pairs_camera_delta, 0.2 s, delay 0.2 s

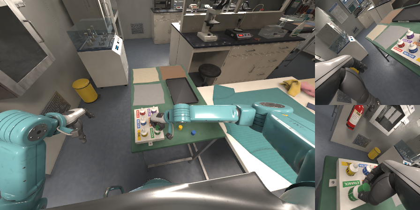R -1 124 588, 0 65 76, -81 -44 37, 17, tips 15 29 124, 21 62 125, 5 59 125. L -298 95 450, 0 64 77, 14 76 -64, 96, tips 15 12 123, 21 -106 124, 4 -106 125. Base. Head -8 50. Camera 1426, 0 -64 -77

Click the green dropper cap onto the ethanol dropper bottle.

R: position x=+0 y=+5 z=+6 grip=-15 thumb thumb_x=+1 thumb_y=+8 thumb_z=-2 index index_x=+0 index_y=-4 index_z=-1 middle middle_x=-1 middle_y=-2 middle_z=-1 | head pan=-0.1 tilt=+0.0
